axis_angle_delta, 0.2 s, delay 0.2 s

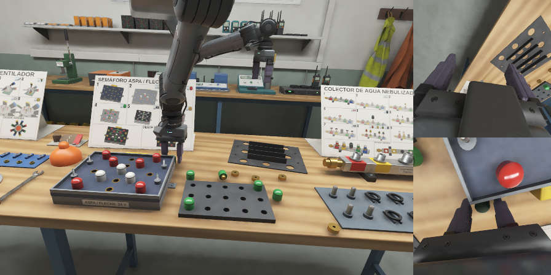R 10 -277 27, 0 0 -100, -91 43 0, 41. L 461 -51 271, 0 0 -100, 0 -100 0, 94. Base. Camera -104 -979 399, 30 88 -38, 95 -30 4

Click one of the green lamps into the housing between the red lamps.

right position: 0.0 0.0 0.1; rotation: 0.00 0.00 -1.00 0.5; gripper: 0.1
base: 0.0 0.0 0.0
